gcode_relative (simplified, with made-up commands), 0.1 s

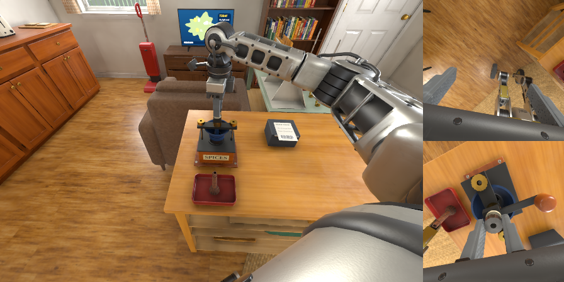R 508 -258 231, 0 0 -100, 77 -64 0, 26. L 417 288 427, 0 0 -100, 0 -100 0, 110. Base. Head -27 46. Camera 112 -36 547, 62 -31 -72, -45 -89 0

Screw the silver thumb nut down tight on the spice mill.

T1 G91 G1 X-0.4 Y-0.3 Z-0.1 A0.0 B0.0 C-12.8 S20.9
